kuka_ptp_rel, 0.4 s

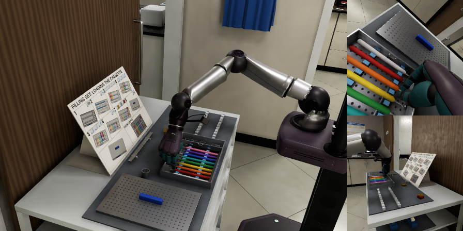R joints 3 75 73 81 -55 48 -34, 471 397 889, 1 -9 -100, -14 99 -9, 0, tips 15 41 125, 16 54 126, 6 44 66, -10 41 59, -22 40 54. Torso joints 688. Base. Camera 58 1297 1646, 38 -79 -48, -89 -45 5

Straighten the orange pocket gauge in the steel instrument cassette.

PTP_REL {A1 7.32, A2 6.85, A3 4.49, A4 4.06, A5 1.97, A6 -6.86, A7 -7.74}
